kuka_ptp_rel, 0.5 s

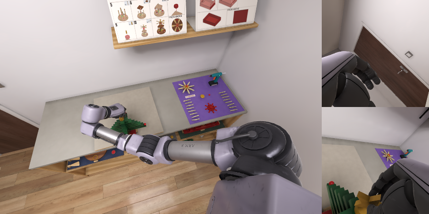R joints 42 -12 47 -45 -99 102, 603 -260 303, 0 0 -100, -13 -99 0, 10, tips 14 35 122, 22 60 124, 5 62 123, -12 42 56, -28 39 51. L joints -14 9 135 0 -40 0, 478 295 445, 69 8 -72, -73 12 -67, 42, tips 15 -18 124, 23 -76 125, 5 -75 125, -13 -76 122, -34 -76 109. Torso joints 745. Base. Head -60 58. Camera 194 -60 994, 27 -46 -84, -87 -50 0

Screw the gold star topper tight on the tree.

R: PTP_REL {A1 -13.10, A2 0.10, A3 26.16, A4 3.00, A5 16.05, A6 -44.22}
R: GRIP(26.4)
R: SET_thumb({thumb_x 1.0, thumb_y -5.3, thumb_z 0.9})
R: SET_index({index_x 0.6, index_y 6.1, index_z 0.6})
R: SET_middle({middle_x 0.0, middle_y 3.6, middle_z 1.6})
R: SET_ring({ring_x 0.2, ring_y -1.7, ring_z 8.0})
R: SET_little({little_x 0.4, little_y -1.7, little_z 8.0})
L: PTP_REL {A1 0.04, A2 -0.09, A3 -0.01, A4 0.02, A5 -0.03, A6 -0.09}
